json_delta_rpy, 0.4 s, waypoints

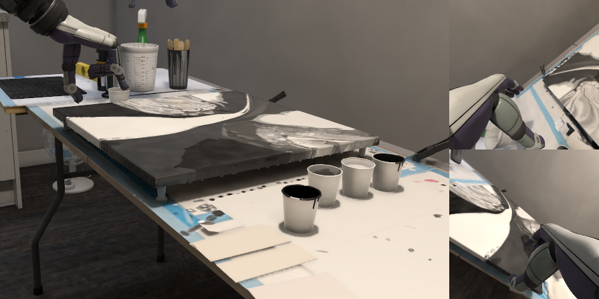R 296 -475 157, 17 -1 -98, 98 -3 17, 41, tips 15 7 122, 15 89 122, 6 36 87, -9 32 79, -19 32 71. L 590 -72 278, 0 0 -100, -100 0 0, 93, tips 15 10 122, 21 -103 119, 4 -105 123, -13 -106 119, -28 -102 98. Camera -36 -1363 349, 53 79 -30, 84 -54 4

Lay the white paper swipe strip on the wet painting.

{"right": {"position": {"x": 0.3, "y": -91.2, "z": -28.0}, "rotation": {"roll": 0.2, "pitch": -5.9, "yaw": -3.3}, "grip": 0.26, "thumb": {"thumb_x": 0.0, "thumb_y": 9.3, "thumb_z": 0.0}, "index": {"index_x": 0.1, "index_y": -14.5, "index_z": 0.6}, "middle": {"middle_x": 0.4, "middle_y": 0.2, "middle_z": 0.4}, "ring": {"ring_x": -0.1, "ring_y": -0.1, "ring_z": -0.4}, "little": {"little_x": 1.1, "little_y": 0.2, "little_z": 0.4}}, "left": {"position": {"x": 0.2, "y": -0.1, "z": -0.1}, "rotation": {"roll": 0.0, "pitch": -0.1, "yaw": 0.0}}}
